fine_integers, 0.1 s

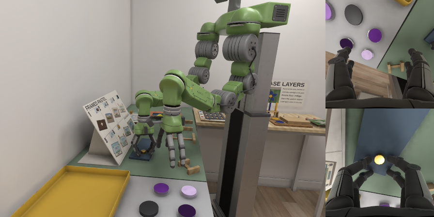R 488 161 29, -1 7 -100, -99 -11 0, 33, tips 18 -25 147, 18 24 147, -18 24 146, -18 -24 146. L 411 394 139, 0 0 -100, 17 -98 0, 126, tips 18 74 147, 18 -74 147, -18 -74 147, -18 74 147. Base. Camera 549 1036 478, -16 -95 -26, -99 15 4
48750,16134,2900,-23052,20631,901,3309,1803,-2481,14664,1842,2428,14674,-1842,2429,14642,-1842,-2415,14640,41137,39385,13868,-31283,-2728,-34,12610,1842,7400,14658,1842,-7407,14654,-1842,-7407,14654,-1842,7407,14654,0,0,0

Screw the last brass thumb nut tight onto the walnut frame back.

48792,16122,2915,-23036,20621,894,2936,1803,-2181,14663,1842,2128,14674,-1842,2229,14642,-1842,-2215,14640,41146,39403,13853,-31272,-2727,-38,12610,1842,7401,14657,1842,-7409,14653,-1842,-7409,14653,-1842,7409,14653,1,-4,-1
